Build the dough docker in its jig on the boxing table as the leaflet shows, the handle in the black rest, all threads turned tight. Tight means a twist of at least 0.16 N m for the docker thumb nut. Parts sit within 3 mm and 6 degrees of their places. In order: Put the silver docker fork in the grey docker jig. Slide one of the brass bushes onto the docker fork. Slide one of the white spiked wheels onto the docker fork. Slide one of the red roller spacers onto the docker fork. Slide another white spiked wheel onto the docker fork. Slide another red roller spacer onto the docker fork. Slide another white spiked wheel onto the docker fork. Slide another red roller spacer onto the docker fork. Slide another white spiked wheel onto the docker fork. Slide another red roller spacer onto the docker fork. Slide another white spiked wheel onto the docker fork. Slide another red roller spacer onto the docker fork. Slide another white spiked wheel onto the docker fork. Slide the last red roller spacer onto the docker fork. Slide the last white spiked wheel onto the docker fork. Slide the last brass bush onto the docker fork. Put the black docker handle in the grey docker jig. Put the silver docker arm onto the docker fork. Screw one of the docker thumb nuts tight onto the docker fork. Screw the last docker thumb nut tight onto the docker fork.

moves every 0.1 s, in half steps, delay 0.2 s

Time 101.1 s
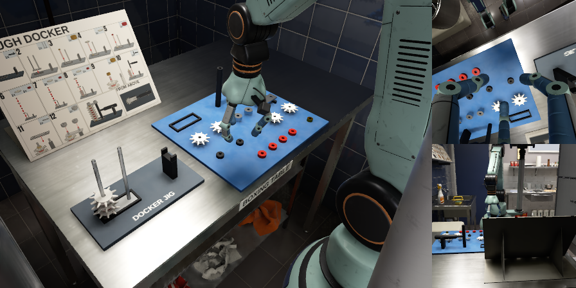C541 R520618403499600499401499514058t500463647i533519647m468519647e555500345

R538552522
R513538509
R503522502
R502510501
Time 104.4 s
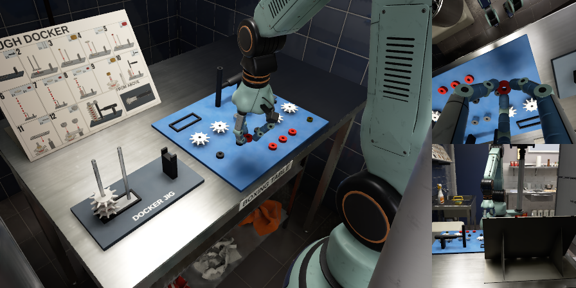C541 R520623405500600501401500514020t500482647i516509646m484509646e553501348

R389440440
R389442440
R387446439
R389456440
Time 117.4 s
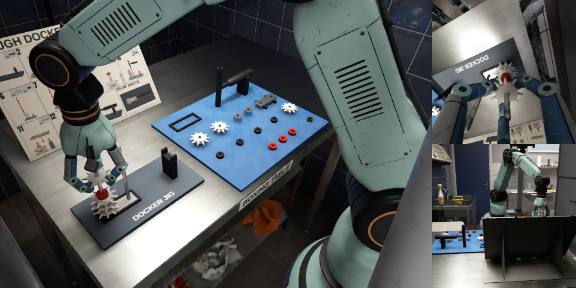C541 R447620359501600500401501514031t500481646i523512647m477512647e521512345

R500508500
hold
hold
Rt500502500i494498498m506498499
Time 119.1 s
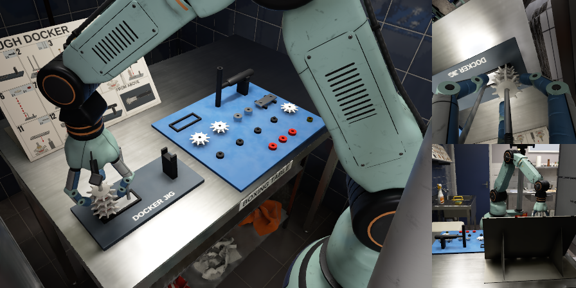C541 R447625360500600500401500514058t500463646i533519646m468519647e518514346

R503394502
R519390512
R540404526
R572446546
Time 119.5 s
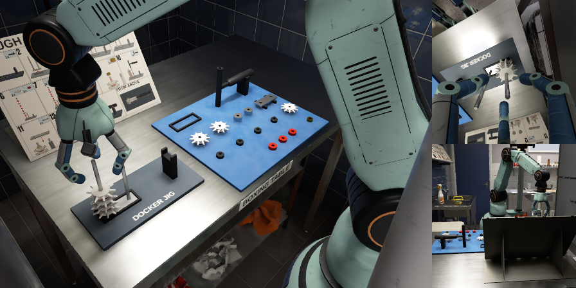C541 R447606360500600500401500514058t500463646i533519646m468519647e525510344

R600482562
R612504570
R614514571
R612524570
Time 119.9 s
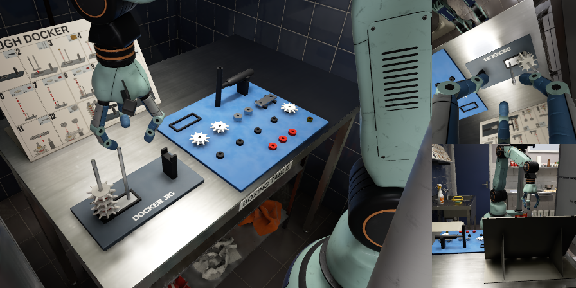C541 R464596371499600500401499514058t500463646i533519646m468519647e540504344

R608532569
R608540569
R606544568
R607546566
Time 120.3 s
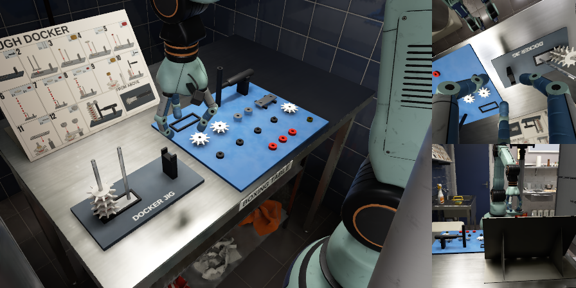C541 R488602386499600500401499514058t500463646i533519646m468519647e552500342

R607546566
R604548567
R606548568
R606548568
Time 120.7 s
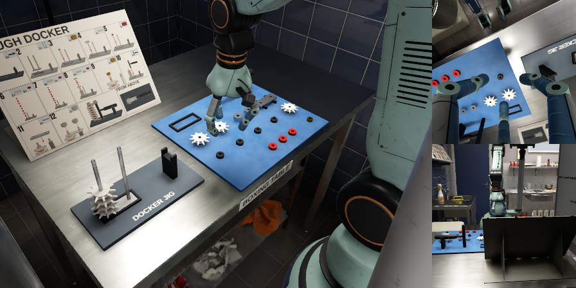C541 R511612401499600499401499514058t500463646i533519646m468519647e555500343

R604548567
R600556562
R587560553
R556554536
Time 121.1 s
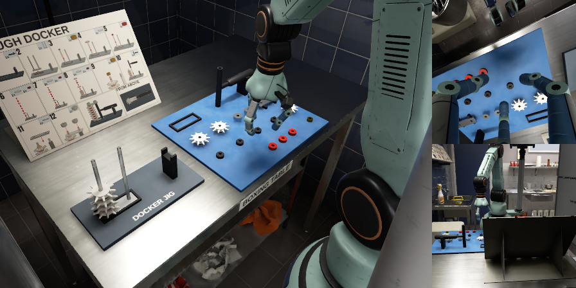C541 R534622415499600500401499514058t500463646i533519646m468519647e554501351

R524542515
R507528504
R502516501
hold
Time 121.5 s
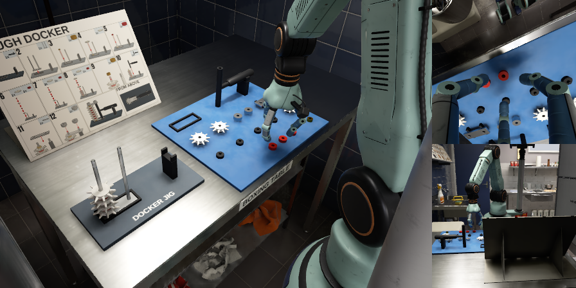C541 R544632422500600500401500514058t500463646i532519646m468519647e554505362

hold
hold
R500512500t500511500i490494500m510494500
R501526498
R500536500t500502500i499499500m502499500
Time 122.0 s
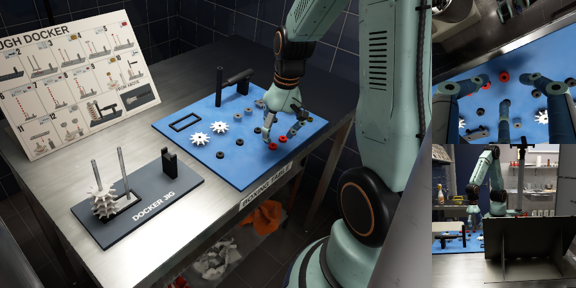C541 R544633422500600500401500514058t500463646i532519646m468519647e554506364

R500540500t500504499i494497498m506496498
R500536500t500503500i497498500m503498500
R500526500t500504499i495498499m505497499
R501514498t500503499i495498499m505498499
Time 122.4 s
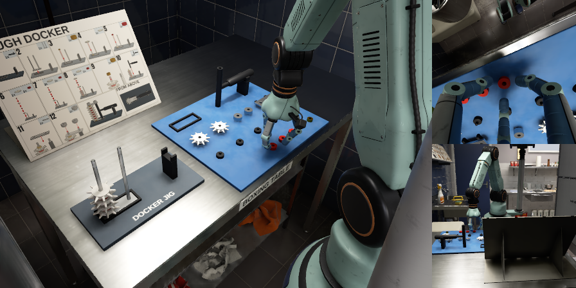C541 R544641422500600500401500514042t500471646i525514646m475514646e552508369

Rt500501500i499500500m501500500
Rt500503500i496498499m504498499
Rm504498499
Ri496497499
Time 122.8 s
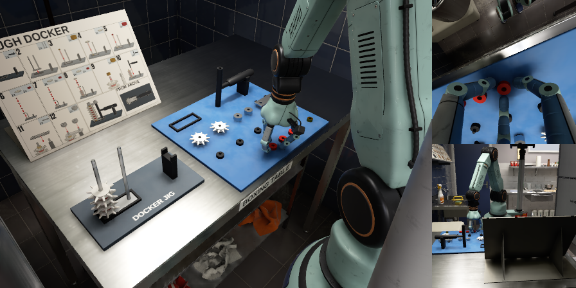C541 R544644421500600501401500514033t500476645i521513645m479512646e552509371

Rt500502499i497498499m503498499
R497502501t500502500
hold
hold
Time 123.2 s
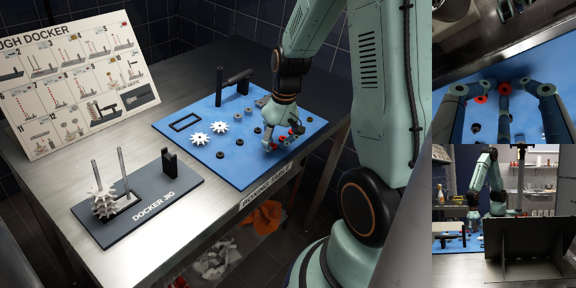C541 R544644421500600500401500514026t500477645i518510645m483510645e552509371

Rt500503499i498499500
Rm502499500
hold
hold
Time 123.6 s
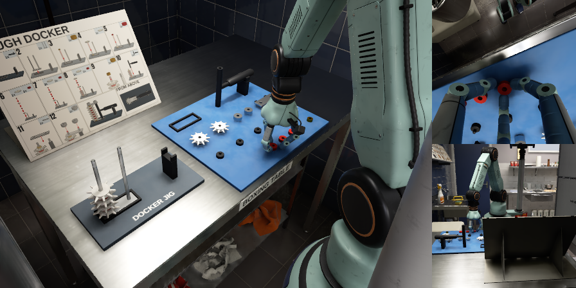C541 R544644421500600500401500514025t500477646i517510644m483509645e552509371

Rt500502500
hold
Ri498499500
R500502500t500502500
Rm502499499
Ri497499499m503499499
Rt500502499
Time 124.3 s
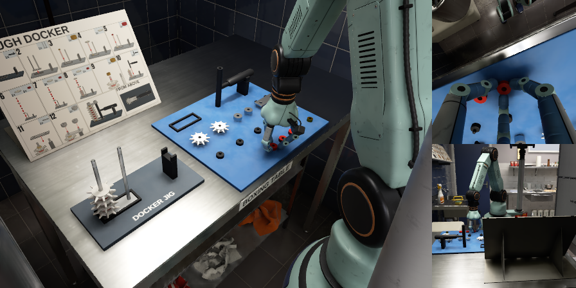C541 R544644421500600500401500514022t500480645i517509645m484509645e552509371

hold
hold
R500500500
R500484500
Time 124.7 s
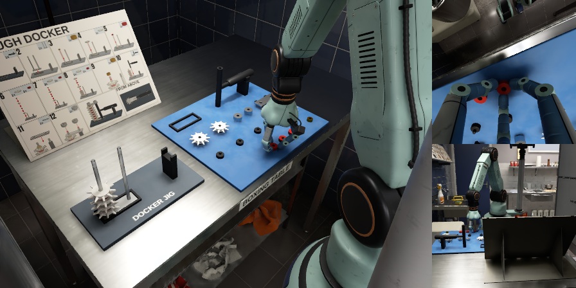C541 R544644421500600500401500514021t500480645i516509645m484508645e552509371

R497464498t500502500
R480436490
R459418476
R430424457m503499499
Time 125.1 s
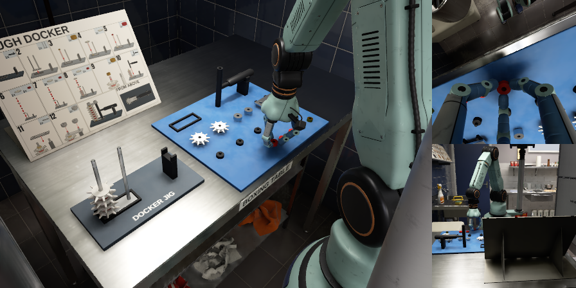C541 R543638421500600500401500515021t500481645i516509645m484508645e552508368

R405440444
R394450439
R391448440
R392448438
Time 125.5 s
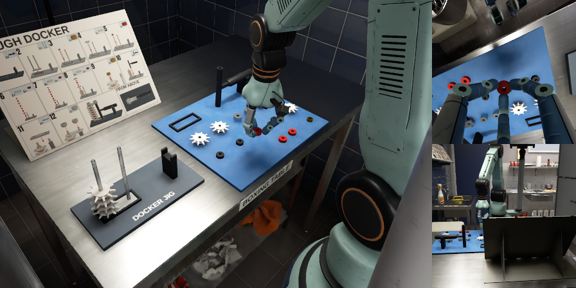C541 R527623411501600501401500514021t500481645i516509645m484508645e553502353

R392450438
R391450437
R391450437
R391450437
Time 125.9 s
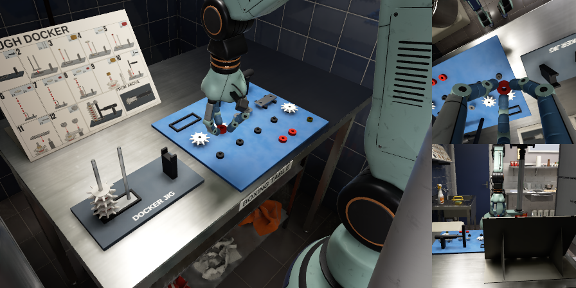C541 R503611398501600501401501514021t500481645i516509645m484508645e553500344

R391456440
R391464440
R392472438
R396482440
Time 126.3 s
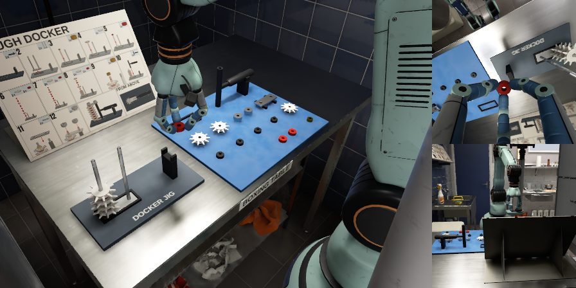C541 R480601384501600501401501514021t500481645i516509645m484508645e549501344

R399490442
R402498445
R408500448
R431502460
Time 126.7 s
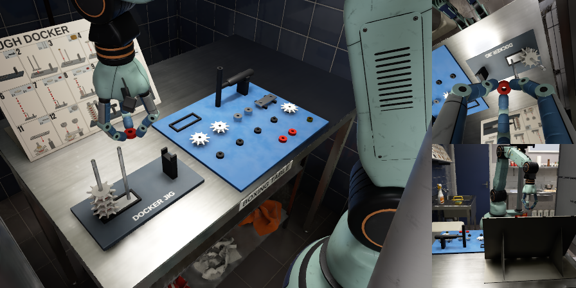C541 R458597371501600501401501514021t500481645i516509645m484508645e538504345

R455502474
R475500487
R487500494m504500499
Ri497500499
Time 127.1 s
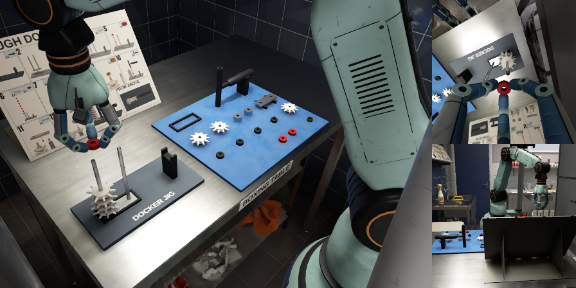C541 R445597363501600500401501514021t500481645i516509645m484508645e527509345

hold
Rm503499499
hold
R501502498i497499499
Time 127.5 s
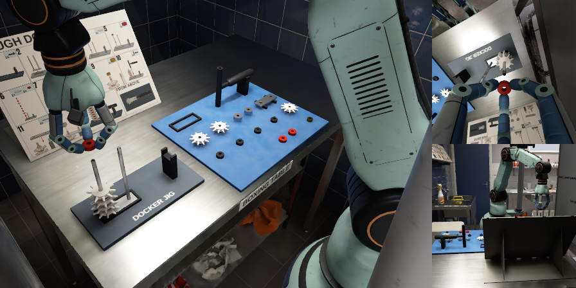C541 R444597363500600500401500514021t500481645i516510645m484509645e526510345

R503506492
R506512487
R507514485
R505514484
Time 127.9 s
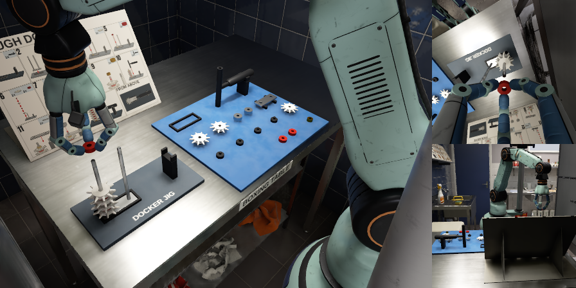C541 R445598362500600500401500514021t500481645i516510645m484509645e526509345

R504512491
R501512498
R499512502
R498514503m503498499
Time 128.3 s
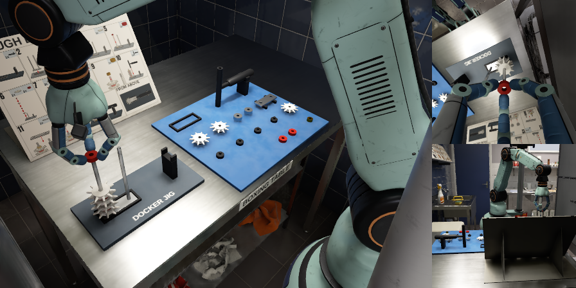C541 R446601359500600500401500514021t500481645i516510645m484509645e526509344

R499520502
R500532500
R500560500
R500582500m504499498
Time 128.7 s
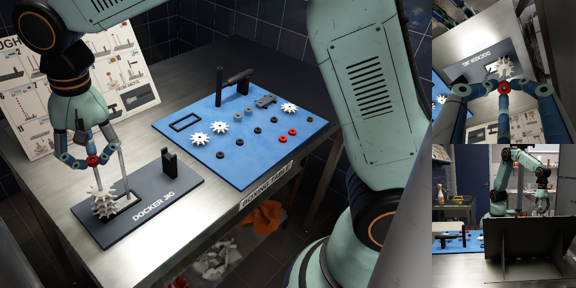C541 R445605360500600500401500514021t500481645i516510645m484509645e525510344

R500578500
R500558500
R500530500m503499499
hold
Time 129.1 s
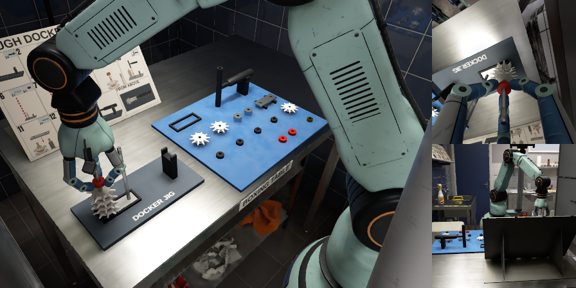C541 R445621360501600500401501514021t500481645i516510645m485509645e520513345

hold
R501500498
Ri498499499m503499499
R500498500t500501500i499500500m501500500
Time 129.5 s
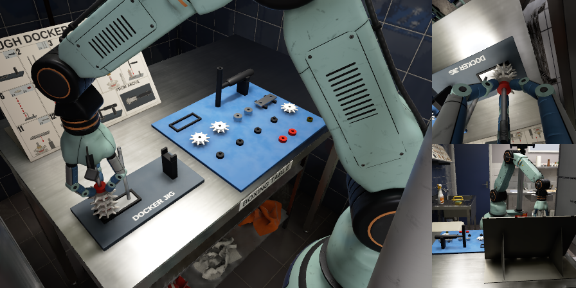C541 R445623360500600500401500514021t500481645i516510645m484509645e518514346

R500494500t500499500i501501500m499501500
R500478500t500497500i503502500m497502500
R500458500t500494500i504502500m496502500
R500422500t500485501i512507501m487507501
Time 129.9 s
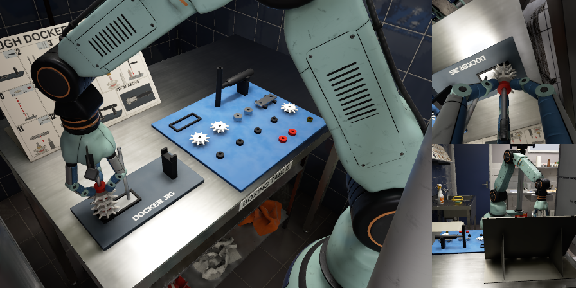C541 R446622360500600500401500514023t500481646i517510645m483510646e519514346

R505396503i512506501m488507501
R525400521
R548424543t500497500m495503500
R572458565t500498500i502501500
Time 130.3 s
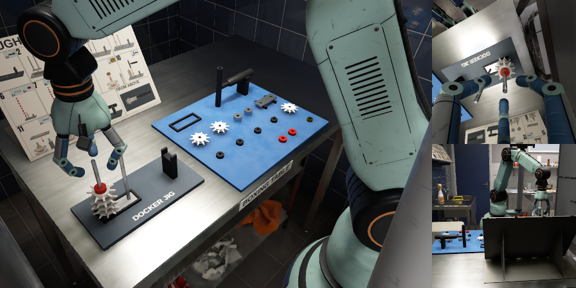C541 R446604360500600500401500514049t500466647i528516646m472516646e525510344

R589488581
R596504588
R599510587
R595516585
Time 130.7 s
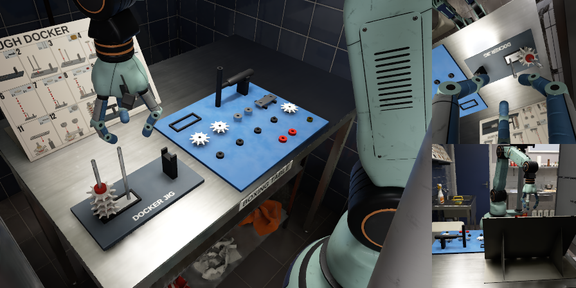C541 R463597375500600500401500514056t500464647i531518646m469518646e538504345

R595522585
R596526588
R596530588
R596530588
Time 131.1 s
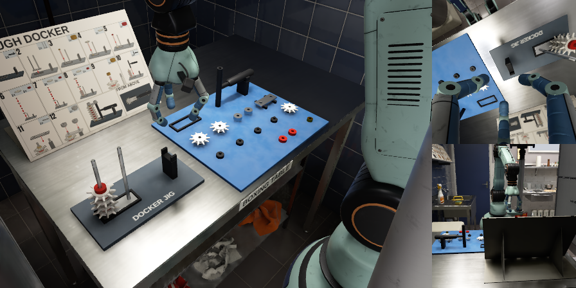C541 R484600394499600499401499514056t500464647i531518646m469518646e547502346

R596530588
R595530585
R595532585
R596532588
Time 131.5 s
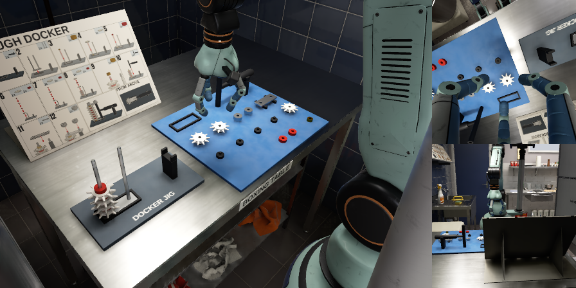C541 R504606413499600499401499514056t500464647i531518646m469518646e550502350

R594530587
R596530588
R596530588
R596532588
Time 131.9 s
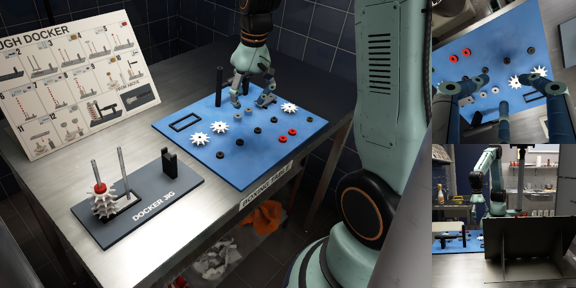C541 R525613432499600499401499514056t500464647i531518646m469518646e550505360

R596532588
R594530587
R594532587
R590542582
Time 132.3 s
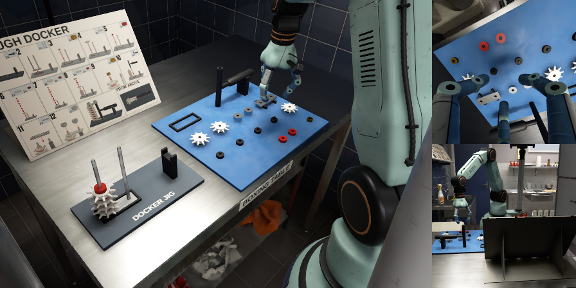C541 R545619450499600499401499514056t500464647i531518646m469518646e554511374

R579548572501500498500
R549546546
R520540520
R504526505
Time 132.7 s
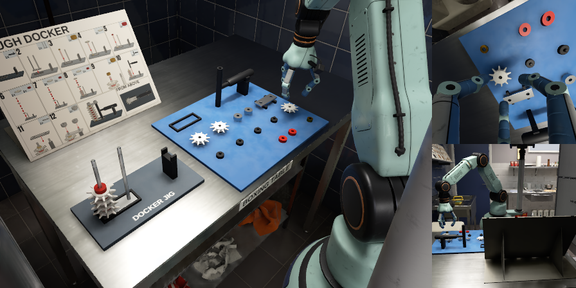C541 R563628467499600499401500514056t500464647i531518646m469518646e561520390

R502516501
hold
hold
hold
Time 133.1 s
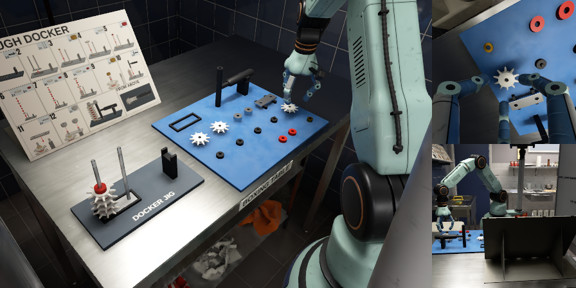C541 R565633468500600500401500514056t500464647i531518646m469518646e562524394

R498512499
R500524500
R500536500
R500540500
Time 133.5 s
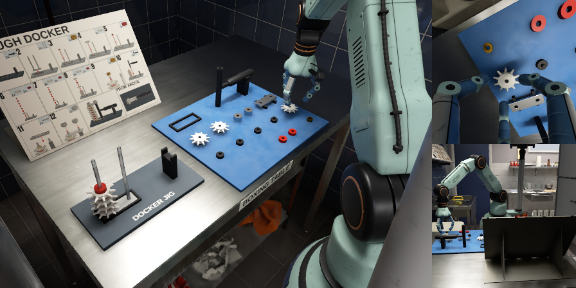C541 R565634468500600500401500514056t500464647i531518646m469518646e562524394

R500534500
R500526500
R500514500
hold
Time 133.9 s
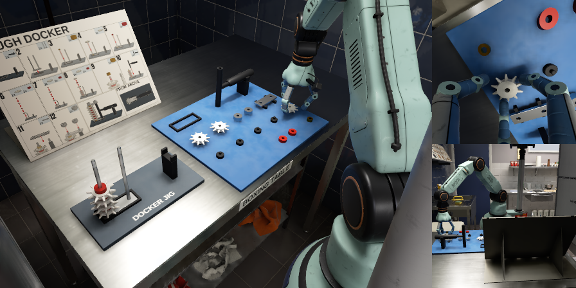C541 R565642468500600500401500514056t500464647i531518646m469518646e562527397

hold
R500500500t500506500i495497500m505497500
Rt500512500i490494500m510494500
Rt500512500i490494500m510494500
Rt500512500i490494500m510494500
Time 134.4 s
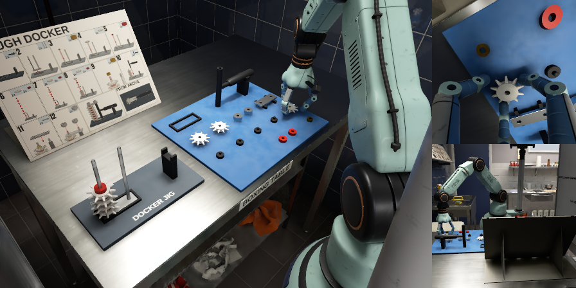C541 R565643468500600500401500514050t500467647i529516646m471517646e562528398

Rt500500499i497500499m502499499
Rt500500498i495498497m505498497
R500498500
R500484500t500505500i492497498m508497498
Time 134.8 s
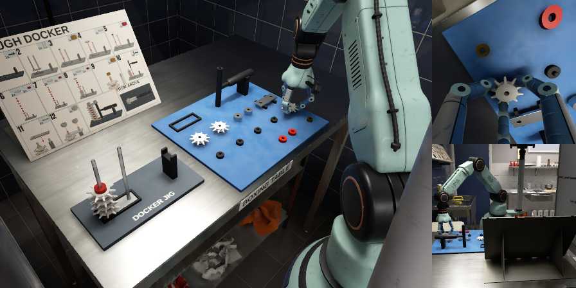C541 R565643468500600500401500514035t500477646i524512647m476512647e562528398

R497464498t500504500
R484440485
R464426467
R435434446
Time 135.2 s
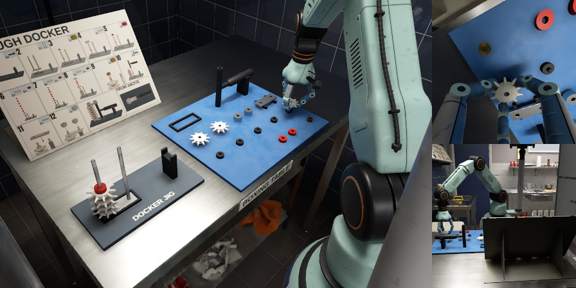C541 R564638467500600500401500514032t500479646i523511647m477511647e561526396

R413454428
R403466418
R401468417
R403468418
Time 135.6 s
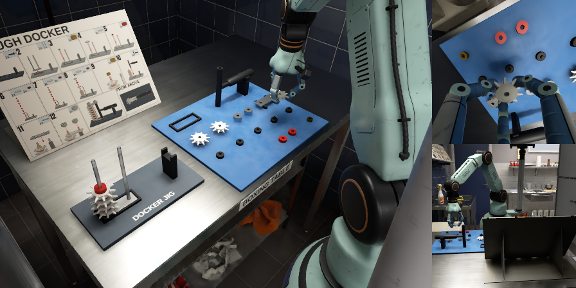C541 R549625455500600501401500514032t500479646i523511647m477511647e556516383

R403468418
R402468416
R402468416
R403468418
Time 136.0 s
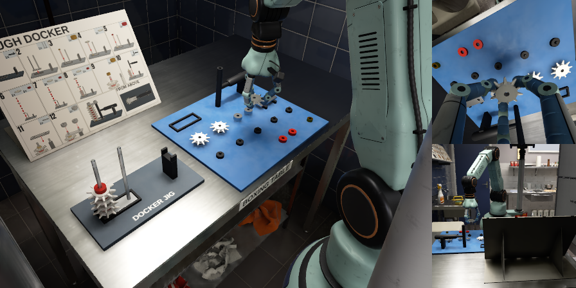C541 R528618437501600501401500514032t500479646i523511647m477511647e550508368

R401468417
R403468418
R402468420
R400466419
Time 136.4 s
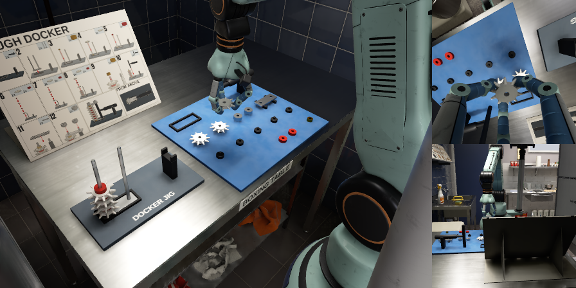C541 R507611418501600501401501514032t500479646i523511647m477511647e548504356

R400466419
R403470418
R404474420
R403480421
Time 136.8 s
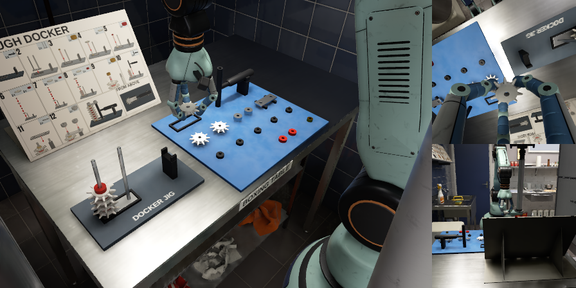C541 R485603400501600501401501514032t500479646i523511647m477511647e546503350

R407486423
R410490426
R411494428
R414498430
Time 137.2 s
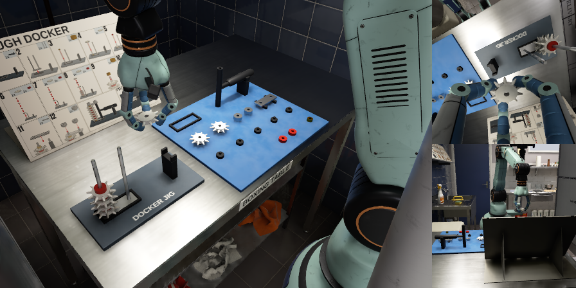C541 R465599383501600501401501514032t500479646i523511647m477511647e540504348

R422500436
R441500451
R463500469
R479500484
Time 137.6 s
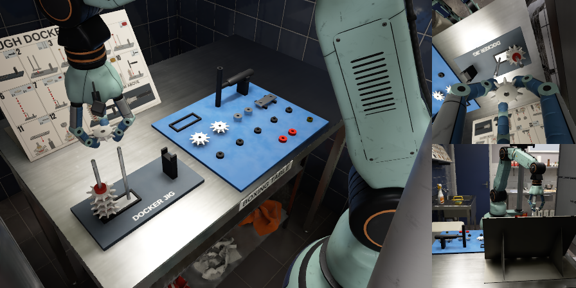C541 R448598369501600500401501514032t500479646i523511647m477511647e529508346

R488500492
hold
hold
hold
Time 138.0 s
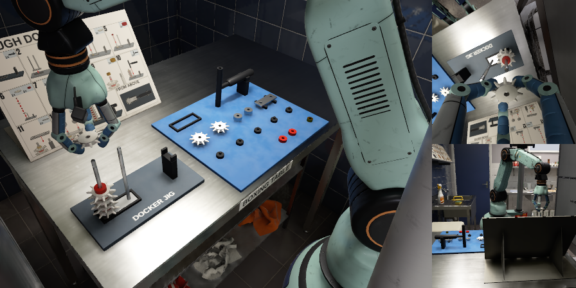C541 R444598366501600500401501514032t500479646i523511647m477511647e525510346

R506508487
R509518475
R511522472
R511520476
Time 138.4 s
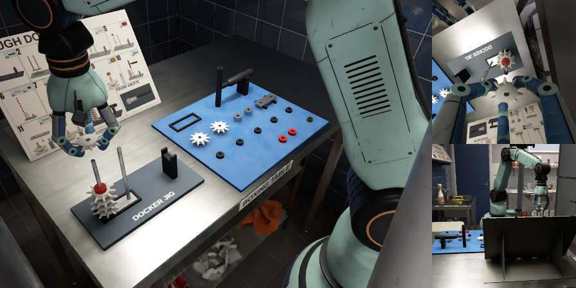C541 R445600364500600500401500514032t500479646i523511647m477511647e525510345

R508516484
R502514494
R499512502
R498514503
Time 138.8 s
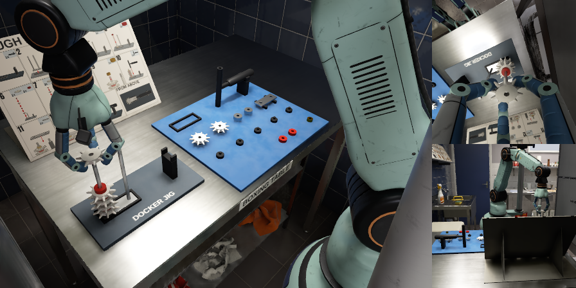C541 R447604359500600500401500514032t500479646i523511647m477511647e526509344

R499518502
R500528500
R500552500
R500574500
